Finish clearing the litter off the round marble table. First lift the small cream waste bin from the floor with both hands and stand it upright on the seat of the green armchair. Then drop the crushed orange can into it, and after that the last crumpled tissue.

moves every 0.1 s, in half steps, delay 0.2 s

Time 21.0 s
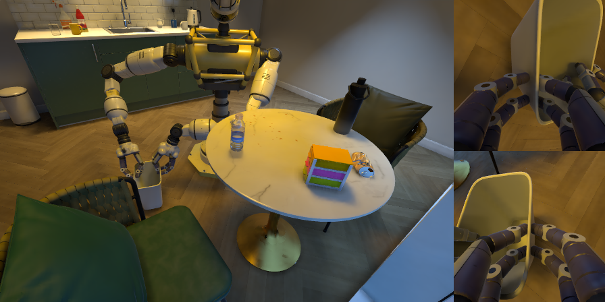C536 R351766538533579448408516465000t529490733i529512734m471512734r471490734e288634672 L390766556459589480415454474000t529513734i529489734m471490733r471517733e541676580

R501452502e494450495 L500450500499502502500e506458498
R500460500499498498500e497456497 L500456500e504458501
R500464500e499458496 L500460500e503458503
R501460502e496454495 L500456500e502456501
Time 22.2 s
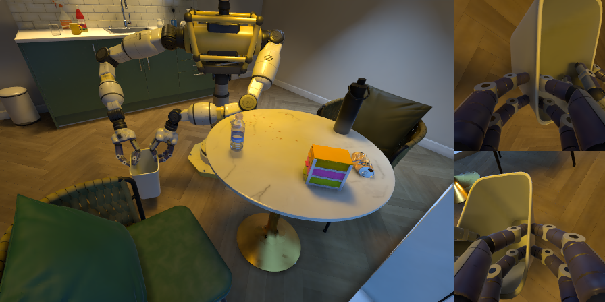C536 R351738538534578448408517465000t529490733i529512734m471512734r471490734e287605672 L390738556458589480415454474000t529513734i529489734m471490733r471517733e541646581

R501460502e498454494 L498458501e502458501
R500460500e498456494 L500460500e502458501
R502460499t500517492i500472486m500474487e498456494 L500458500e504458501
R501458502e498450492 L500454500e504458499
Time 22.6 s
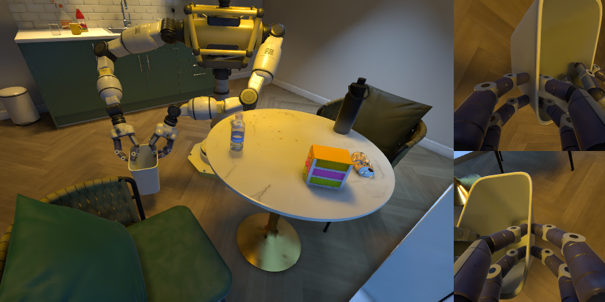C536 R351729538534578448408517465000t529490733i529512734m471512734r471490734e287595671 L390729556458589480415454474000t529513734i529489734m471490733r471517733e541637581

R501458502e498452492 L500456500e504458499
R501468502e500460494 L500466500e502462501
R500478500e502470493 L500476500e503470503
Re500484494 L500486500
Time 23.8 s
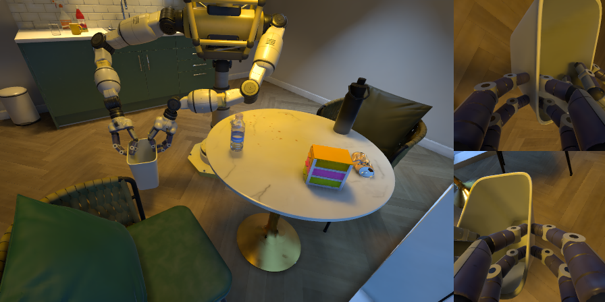C536 R351718538534578448408517465000t529490733i529512734m471512734r471490734e287581670 L390718556458588480415454474000t529513734i529489734m471490733r471517733e541623582

R517474443500484500500e507520465 L507472465499486502500
R522466431501480502500e513538467 L508464456499484502500
R525460422500478500500 L508460450498482501500
R529458419500480500500 L509456445498480501500
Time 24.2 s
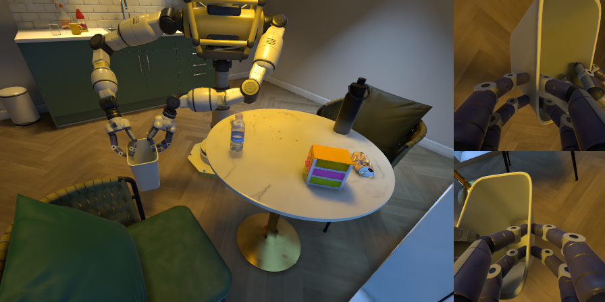C536 R354713529539579452411517457000t529490733i529512734m471512734r471490734e287583664 L391713550459588476418453466000t529513734i529489734m471490733r471517733e541622581

R533456418498480501500 L513452444498480501500
R534454417498480501500 L514450442499482502500
R534452417498482501500 L516450439499484502500
R539448418498484501500 L518446439498484501500e500456463
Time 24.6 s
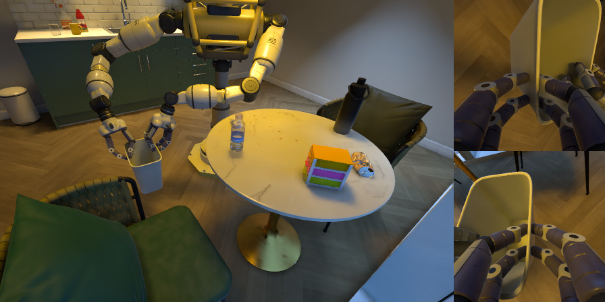C536 R360704511546579459420517443000t529490733i529512734m471512734r471490734e292593653 L393703538464588471424454454000t529513734i529489734m471490733r471517733e540619578

R541446418498484501500 L522442438498484501500e501444454
R542446421498484501500 L524442437498486501500e508454462
R542444423498486501500 L525442436498488501500e511466472
R544442423498488501500 L527438436499490502500
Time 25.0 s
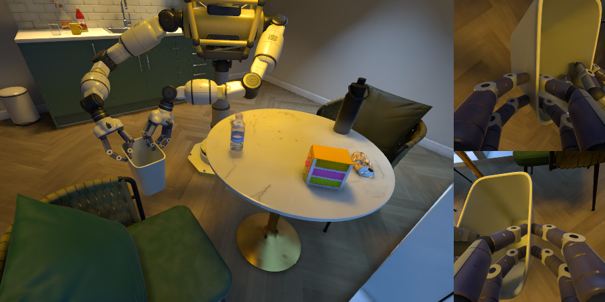C536 R369692493551579465428517433000t529490733i529512734m471512734r471490734e298602637 L398692524468589466431454444000t529513734i529489734m471490733r471517733e541610571

R545442427498490501500 L530438439497490503500
R547442430498492501500t500516492i500471485 L533440441496490501500
R547440432496494501500 L535438440498494501500
R547436432497496503500 L538434437498494501500
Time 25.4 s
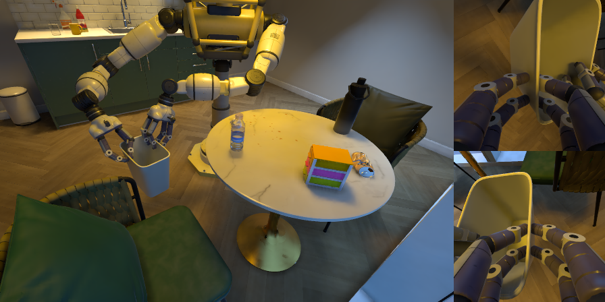C536 R378679477554579470435517426000t529490733i529512734m471512734r471490734e307606619 L404679510471588463437453438000t529513734i529489734m471490733r471517734e544603566

R550436434497496503500 L541432438496496501500
R550434436 L543430440496496501500
R550434442498500501500 L544432444
R552430441496500501500e539492439 L546426443497500503500
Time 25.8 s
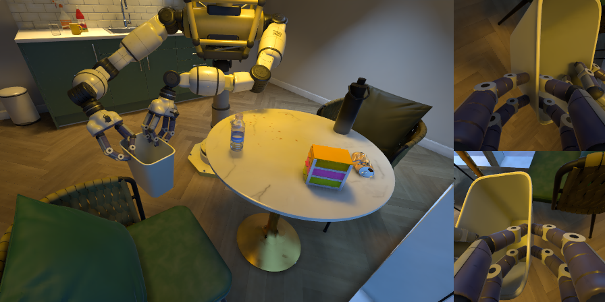C536 R390663461554579472438515423000t529490733i529512733m471512734r471490734e317605599 L414663495473588461441453434000t529513734i529489734m471490733r471517734e550594558

R554430443495502504500e541490440 L550426442
R554430443 L552426441
R550430444496504501500 L550426442
R552430443494504502500 L550426442496500501500
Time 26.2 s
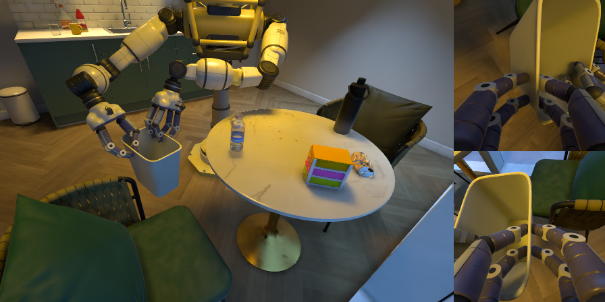C536 R401647448553580470437513423000t529490733i529512733m471512734r471490734e326601584 L424647483473588461442452434000t529513734i529489734m471490733r471517734e559586553

R552434441495504504500 L552428441e530468481
R551432439495504504500 L551428438494502502500
R551436438495506504500 L550432436495502504500
R550438436493506504500 L548434434
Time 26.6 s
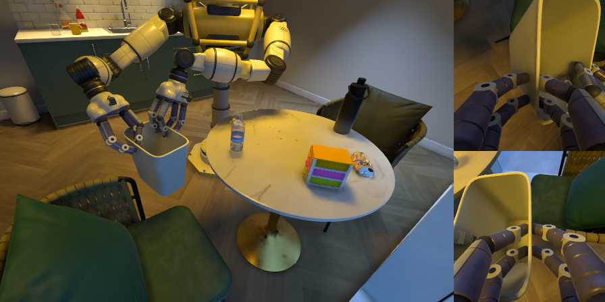C536 R411633436551580468436510424000t529490733i529512733m471512734r471490734e333596574 L434633471473588460442452434000t529513734i529489734m471490733r471517734e564580549

R549438432493506504500 L547434430494500502500
R547442430493506504500 L544438429492502502500
R542448423491508507500e565464450 L542444423493502504500
R540458416490510507500 L538452414493500504500
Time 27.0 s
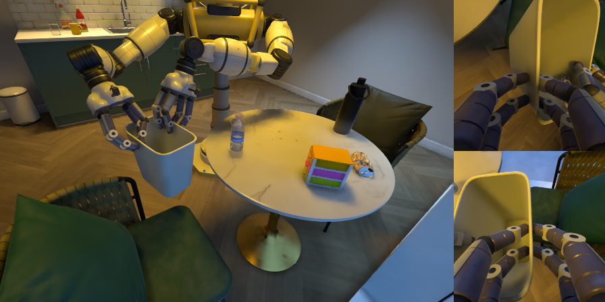C536 R421619422548581465433507426000t529490733i529512733m471512734r471490734e345587560 L444619457472587460442451435000t529513734i529489734m471490733r471517734e569571546

R530476410488510508500 L526472409491500505500
R519500407488510508500 L515494408
R513536415490510507500 L511530416
R508568427490508507500t500515493i500470485m500473487r500526487 L504560428488500503500
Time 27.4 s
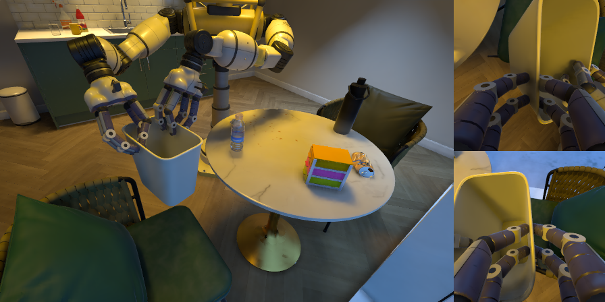C536 R428610403542581459430501428000t529490733i529512734m471512734r471490733e361576548 L451611437470586460442450435000t529513734i529489734m471490733r471517734e568562544

R503590445 L500584448m500524488
R504602462 L500596463
R501610473492506502500 L499600475
R499610482 L498600484
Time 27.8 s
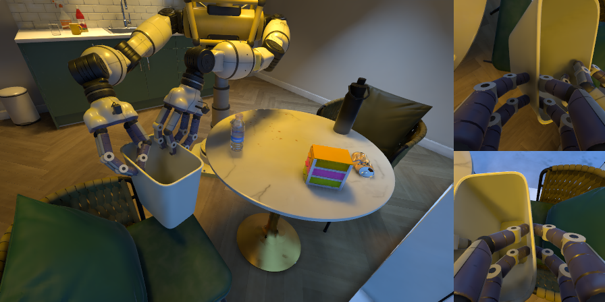C536 R430625389540581457429497430000t529490733i529512734m471513734r471491733e376570541 L453626423469586459443449436000t529513734i529489734m471490733r471517734e557561546

R499600490 L497590490
R498586494 L498578494
R499570496 L498562499
R498556499 L496546501494500502500
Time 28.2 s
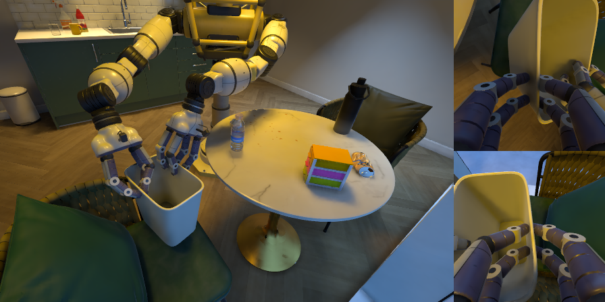C536 R430646385539580455428496431000t529490733i529512734m471513734r471490733e384575540 L453647420469585458443448436000t529513734i529489734m471490733r471517734e550569549

R498538499 L496528499
R498522499 L498514499
L498504501
hold
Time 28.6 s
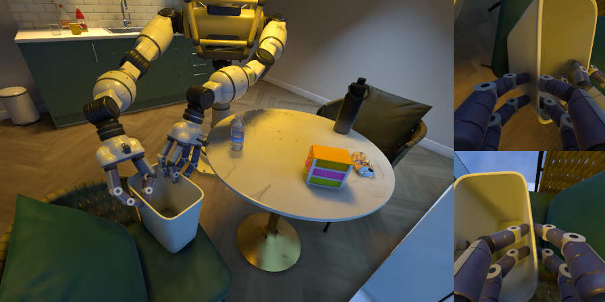C536 R430655385538580454428495431000t529490733i529512734m471513734r471490733e387578541 L453656420469585457443447437000t529513734i529489734m471490733r471517734e547573551

hold
Ri500469484r500526488
hold
Le507494496
Le510484493
Le511474488
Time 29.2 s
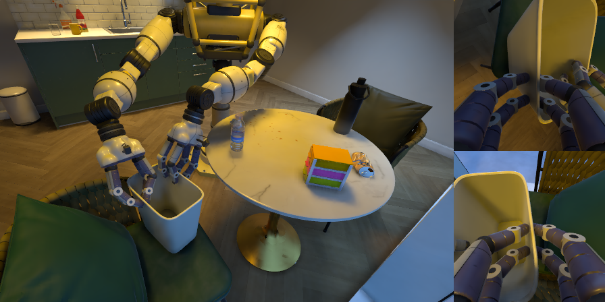C536 R430655385538580454427495431000t529490733i529512734m471512734r471490733e387579541 L453656420470585456443447437000t529513734i529489734m471490733r471517734e547573551

Le515464485
Le516454483
Le515442481
Le517432479
Le516422477
Le516412475
Le513402473
Le511392472
Le511384472
Le511384472
Le511384472
Le511384472
Le511382472
Le511382472
Rt500514494i500468483m500472486r500525488 Le511382472
Le511382472
Le511382472
Le511382472
Le511382472
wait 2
Rt500512495i500474487m500477489r500520491 L499498498t500484492i500523489m500519491r500479491
Rt500504498i500490495m500491496r500508497 L498498499498500501500t500494497i500509496m500507497r500492497
R499504498t500499500i500501500m500501500r500499500 L498496499t500501500i500499500m500499500r500501500
R500502500t500497500i500503500m500503500r500497500 Lt500503500i500497500m500497500r500503500
R500498500t500495500i500504500m500504500r500495500 L502496499t500504500i500496500m500495500r500504500
R500496500t500484500i500515499m500515499r500482500 Lt500515500i500482500m500481500r500515500
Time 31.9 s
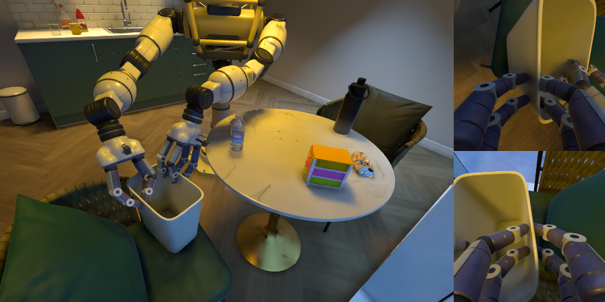C536 R429656385538580454427495432000t529488734i529514734m471515734r471489734e388579541 L452655420470585457443448436002t529515734i529487734m471489734r471519735e546573551

Rt500476501i500529500m500527500r500472501 L500498500t500525500i500469500m500468500r500528500
R500498500t500472501i500535501m500534501r500465501 L500498500t500526501i500464501m500464501r500534500
R498494499t500472501i500528501m500528501r500470501 L502492499t500529500i500468501m500468501r500530500
R499486498t500481500r500482500 L502480501t500520500i500481500r500515500
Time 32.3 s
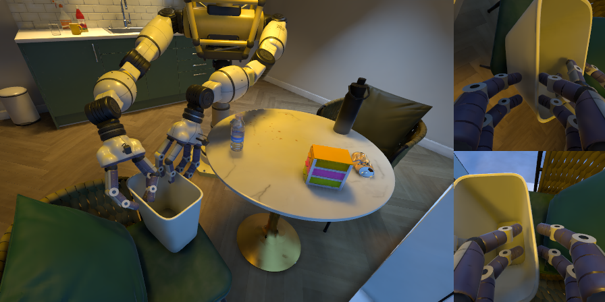C536 R430655385538580453427494432042t529467734i529535734m471534734r471467734e387579541 L453655420470584456443447437046t529536734i529464734m471465734r471540735e548573551

R500468500r500488500 L502456501r500512501
R500450500r500490500 L501434504t500504500r500512501
R498434501t500499500r500492499 L501410504r500513500
R496428501r500494499 L504398507502502499500r500512500
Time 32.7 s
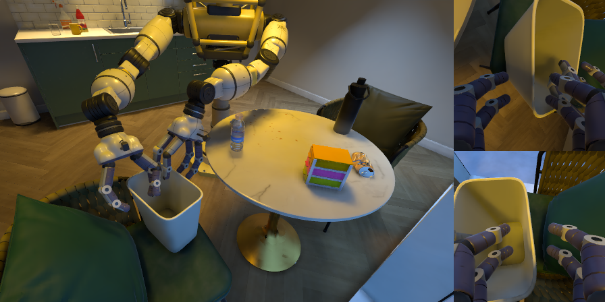C536 R429650384538580454428495431086t529444735i529556735m471556735r471446735e386578541 L454648420469584455444446438094t529560735i529440735m471440735r471554734e553573550

R496428501501502502500 L508392506503504497500r500513500
R494428502 L510394507503504497500
R491428505r500502500 L512396507503504497500r500499500
R490430509r500504501 L519396507501504498500r500494500
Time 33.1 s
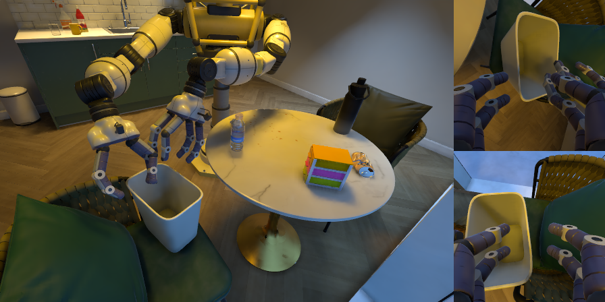C536 R428632385536581453427494432087t529444735i529556735m471556735r471439734e379572541 L455623422470584455442446439096t529561735i529439734m471440735r471567734e561562545

R489430512502500499500 L519394509501506496500e516452491
R489432513 L524398512500506494500r500496500
R488438516r500501500e483484499 L531402512502508493500
R487444518504498501500 L540406509502510493500
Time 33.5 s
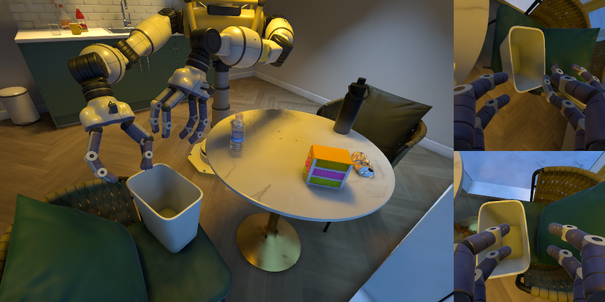C536 R426619387536581453426493433087t529444735i529556735m471556735r471442735e374569541 L459603423470584455439447441096t529561735i529439734m471440735r471562734e566555543

R487452520 L559416508500512492500r500499500
R488458522502500501500 L575432508499512490500
R488468522 L588446504501512489500
R490472522504500499500 L597456503501514489500
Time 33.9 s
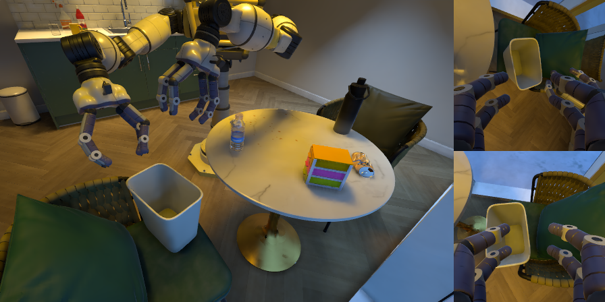C536 R423607391535582454426494433087t529444735i529556735m471556735r471443735e369566542 L470584426472585456432450447096t529561735i529439734m471440735r471561734e574545542

R492476521 L602464502501516489500
R493478519504498501500 L604470501501514489500e568488503
R491482519 L602478502502514491500e563494503
R491484519 L606484499501514489500e562496507
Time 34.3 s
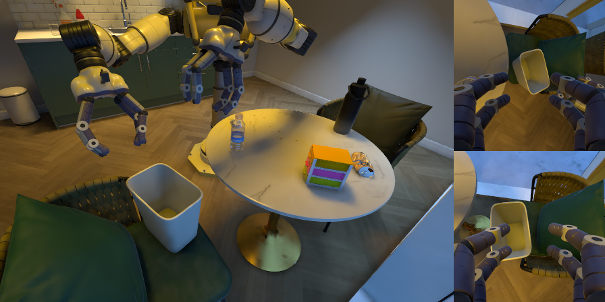C536 R421601396534582454426494433087t529444735i529556735m471556735r471443735e363565544 L491575426474586456423455456096t529561735i529439734m471440735r471561734e590541541

R493486519502500501500 L604488499503514489500
R494482516 L602486500501512489500
R495490518504500501500 L606494501501512489500
R494492516 L607496496501512489500
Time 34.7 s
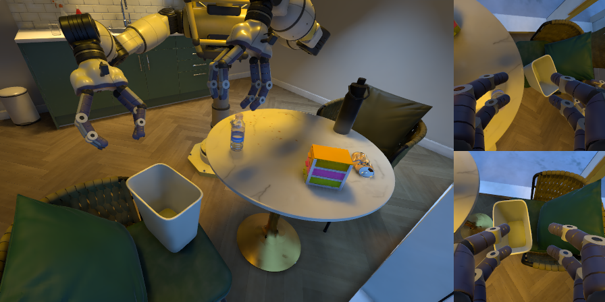C536 R419597401533583455426493433087t529444735i529556735m471556735r471443735e359565545 L514571426476588458415460465096t529561735i529439734m471440735r471561734e606540543

R497492518 L606496499502512491500
R497490520502500499500 L604494501501512489500
R497492518504500501500 L608498498501514489500
R495494518 L605500497501514489500
